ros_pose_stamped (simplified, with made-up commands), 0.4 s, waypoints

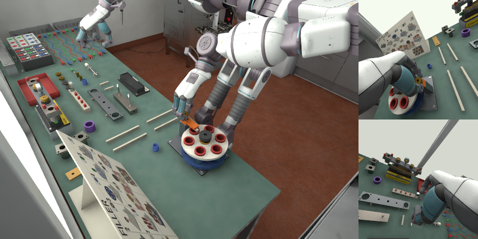R 682 -220 244, 0 0 -100, 97 -26 0, 26, tips 24 26 134, 25 90 136, 9 54 93. L 561 239 132, 4 3 -100, -95 -30 -5, 18, tips 22 -39 153, 34 -77 154, 9 -78 154. Base. Camera 1019 753 710, -48 -57 -67, -78 62 3
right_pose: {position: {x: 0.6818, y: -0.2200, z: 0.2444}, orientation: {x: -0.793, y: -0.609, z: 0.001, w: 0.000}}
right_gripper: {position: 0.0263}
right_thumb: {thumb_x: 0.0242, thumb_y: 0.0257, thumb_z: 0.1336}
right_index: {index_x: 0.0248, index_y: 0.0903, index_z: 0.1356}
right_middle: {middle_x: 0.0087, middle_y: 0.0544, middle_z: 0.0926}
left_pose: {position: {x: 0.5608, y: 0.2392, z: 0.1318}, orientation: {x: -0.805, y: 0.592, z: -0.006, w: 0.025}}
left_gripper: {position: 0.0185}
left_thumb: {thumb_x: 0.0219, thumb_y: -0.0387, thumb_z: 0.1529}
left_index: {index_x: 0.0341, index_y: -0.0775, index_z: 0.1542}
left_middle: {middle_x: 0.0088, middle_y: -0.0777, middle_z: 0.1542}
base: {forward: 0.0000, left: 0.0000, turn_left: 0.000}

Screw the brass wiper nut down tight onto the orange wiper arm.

right_pose: {position: {x: 0.6820, y: -0.2203, z: 0.2450}, orientation: {x: -0.793, y: -0.609, z: 0.001, w: 0.000}}
right_gripper: {position: 0.0259}
right_thumb: {thumb_x: 0.0242, thumb_y: 0.0261, thumb_z: 0.1336}
right_index: {index_x: 0.0248, index_y: 0.0901, index_z: 0.1348}
right_middle: {middle_x: 0.0087, middle_y: 0.0547, middle_z: 0.0923}
left_pose: {position: {x: 0.5607, y: 0.2410, z: 0.1328}, orientation: {x: -0.572, y: 0.820, z: -0.020, w: 0.015}}
left_gripper: {position: 0.0035}
left_thumb: {thumb_x: 0.0217, thumb_y: -0.0486, thumb_z: 0.1502}
left_index: {index_x: 0.0334, index_y: -0.0731, index_z: 0.1531}
left_middle: {middle_x: 0.0086, middle_y: -0.0732, middle_z: 0.1525}
base: {forward: 0.0000, left: -0.0001, turn_left: 0.000}
